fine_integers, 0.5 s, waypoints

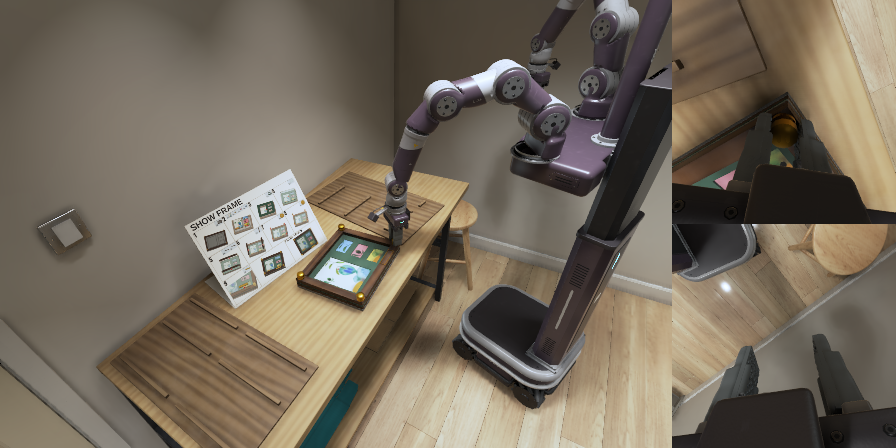R 314 -268 317, 1 0 -100, 98 -18 1, 50. L 315 500 63, 0 0 -100, -93 38 0, 24. Base. Camera -347 1212 870, 65 -46 -60, -63 -77 -9
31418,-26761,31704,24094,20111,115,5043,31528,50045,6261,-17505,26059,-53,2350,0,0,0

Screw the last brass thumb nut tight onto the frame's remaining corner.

31451,-26721,31708,24084,20103,97,5043,31544,50072,6530,-16932,26393,-45,1495,1,13,1
